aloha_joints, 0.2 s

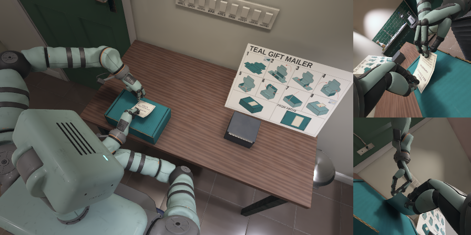R joints 56 2 -70 109 1 -139 123, 450 82 929, 79 -7 -61, 60 -11 79, 0, tips 14 34 104, 19 41 105, 4 44 104. L joints 105 63 -99 92 -50 56 96, 529 113 917, -1 -9 -100, 6 99 -9, 0, tips 12 -40 101, 20 -45 106, 3 -42 105. Torso joints 180. Base. Camera 91 -223 1686, 46 17 -87, 38 -93 2
[1.840, 1.094, -1.728, 1.601, -0.865, 0.970, 1.684, 0.00, 0.012, -0.040, 0.101, 0.020, -0.045, 0.106, 0.003, -0.042, 0.105, 0.979, 0.027, -1.222, 1.898, 0.013, -2.428, 2.150, 0.00, 0.014, 0.034, 0.104, 0.019, 0.041, 0.105, 0.004, 0.044, 0.104, 0.180, 0.000, 0.000, 0.000]

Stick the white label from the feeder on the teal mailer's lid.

[1.840, 1.040, -1.730, 1.607, -0.868, 0.908, 1.745, 0.00, 0.011, -0.039, 0.101, 0.019, -0.044, 0.106, 0.003, -0.043, 0.105, 0.936, 0.017, -1.236, 1.886, 0.005, -2.419, 2.154, 0.00, 0.016, 0.043, 0.100, 0.017, 0.033, 0.101, 0.003, 0.041, 0.103, 0.180, 0.000, 0.000, 0.000]
